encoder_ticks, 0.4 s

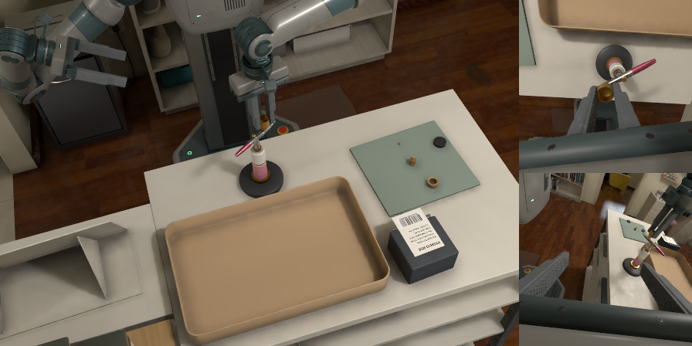R joints 8 55 37 132 -49 92 -41, 347 -301 1155, 13 89 -44, 97 -4 22, 128. L joints 113 16 -101 94 -68 84 89, 579 10 1094, -1 0 -100, 24 -97 0, 27. Torso joints 704. Base. Camera 1557 -156 2189, -60 9 -80, 24 97 -8
2134,2672,2466,3554,1493,3091,1585,128,3331,2233,897,3123,1272,3006,3056,27,704,0,0,2048

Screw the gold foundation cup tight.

2134,2672,2467,3554,1494,3091,1585,128,3314,2237,923,3125,1254,3025,2855,0,704,0,0,2048
